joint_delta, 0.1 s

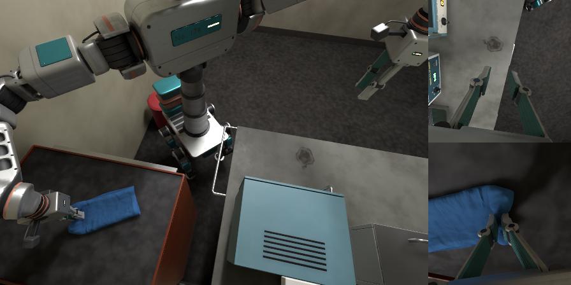R joints 114 94 -117 94 -125 106 -18, 391 -681 992, 0 0 -100, -26 -96 0, 7. L joints 127 19 -118 50 -99 127 -155, 644 258 1312, 0 0 -100, -69 72 0, 36. Torso joints 371. Camera 737 -351 1723, -39 29 -87, 56 83 2

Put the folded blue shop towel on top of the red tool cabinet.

R498502499500500494500499
